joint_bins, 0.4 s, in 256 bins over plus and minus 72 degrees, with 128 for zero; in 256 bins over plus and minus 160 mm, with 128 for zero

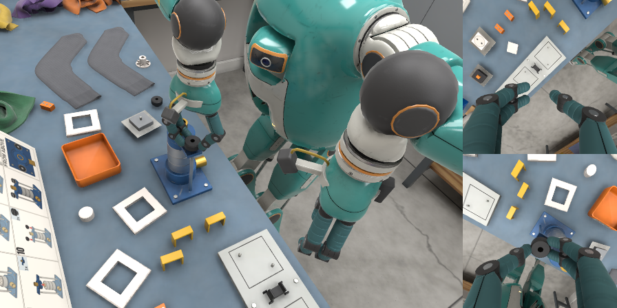R joints 122 15 -82 81 105 -83 143, 383 155 177, 0 0 -100, 62 -79 0, 22, tips 0 -21 144, 12 19 146, -12 18 146. L joints 6 93 35 120 -75 110 -100, 314 425 242, 0 0 -100, -72 -70 0, 30, tips 0 24 145, 12 -24 147, -12 -24 147. Torso joints 449. Base. Camera 560 542 629, -38 -55 -75, -88 45 12

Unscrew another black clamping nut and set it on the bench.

124 127 133 128 123 123 46 15 128 128 128 128 128 128 128 128 128 128 128 128 128 128 128 128 62 128 128 128 128 128 128 128 128 128 128 128 128 128
